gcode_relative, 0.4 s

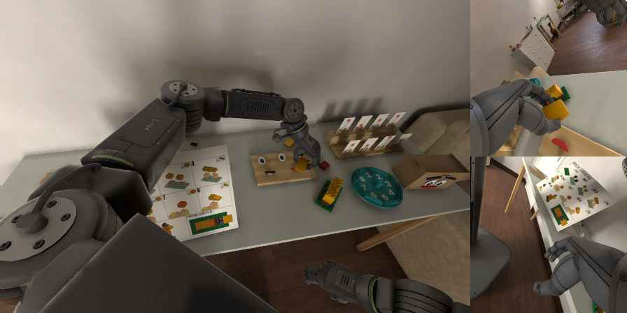R 264 -122 846, -1 0 -100, 7 100 0, 47, tips 13 9 104, 20 68 105, 5 69 105, -9 34 55, -18 32 50. L 561 37 910, 0 -1 -100, 0 100 -1, 26, tips 12 -19 104, 20 -57 105, 5 -58 105, -9 -35 47, -18 -35 43. Base. Head 31 50. Camera 120 39 1406, 55 33 -77, 52 -86 0

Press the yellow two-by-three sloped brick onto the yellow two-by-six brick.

T1 G91 G1 X0.0 Y-0.3 Z0.0
T2 G91 G1 X6.7 Y-87.5 Z-25.4 A-0.2 B0.2 C-4.0 S11.5
T2 M100 (thumb) -0.8 0.7 1.0
